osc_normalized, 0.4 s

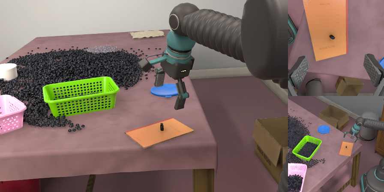R 426 -77 114, 34 -7 -94, 90 -28 34, 96. Camera -177 614 465, 67 -66 -35, -72 -69 -6

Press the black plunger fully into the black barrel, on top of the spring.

done
